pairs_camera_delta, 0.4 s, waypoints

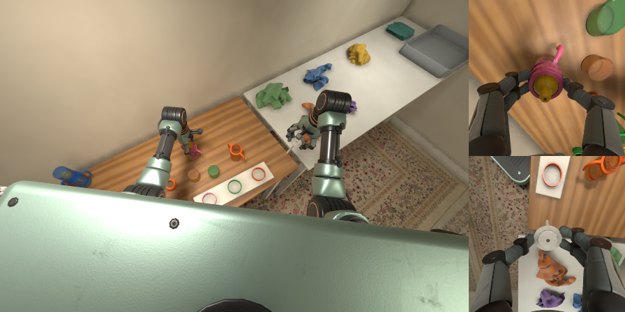R 255 -56 733, -13 41 90, -68 -70 22, 37, tips 0 -27 145, 12 27 147, -12 27 146. L -215 -48 863, 0 40 92, 9 91 -40, 47, tips 0 32 145, 12 -32 146, -12 -32 146. Base. Camera 874, 0 -42 -91

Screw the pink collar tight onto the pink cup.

R: position x=+0 y=+0 z=+0 rotation rx=-0.1 ry=+0.1 rz=+0.0 grip=-15 thumb thumb_x=+0 thumb_y=+13 thumb_z=-3 index index_x=+0 index_y=-10 index_z=-2 middle middle_x=+0 middle_y=-10 middle_z=-3 | L: position x=-1 y=+4 z=+6 rotation rx=-0.3 ry=+22.5 rz=+48.6 grip=-14 thumb thumb_x=+0 thumb_y=-21 thumb_z=-5 index index_x=+0 index_y=+18 index_z=-4 middle middle_x=+0 middle_y=+19 middle_z=-4 | base forward=+0 left=+0 turn_left=+0.0
